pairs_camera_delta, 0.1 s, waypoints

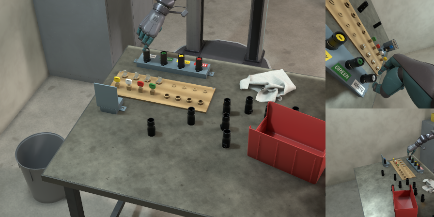R -62 -241 1968, -36 64 68, -32 60 -73, 9, tips 15 28 122, 15 70 123, 7 33 77, -8 29 71, -17 31 63. Base. Camera 1192, -3 -75 -66

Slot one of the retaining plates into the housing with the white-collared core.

position x=-10 y=-1 z=-14 rotation rx=+0.6 ry=+0.2 rz=-0.4 grip=-6 thumb thumb_x=+0 thumb_y=+6 thumb_z=+0 index index_x=+0 index_y=-5 index_z=+0 middle middle_x=-1 middle_y=+3 middle_z=+10 ring ring_x=-1 ring_y=+2 ring_z=+8 little little_x=+0 little_y=+1 little_z=+7 | base forward=+1 left=+0 turn_left=+0.0
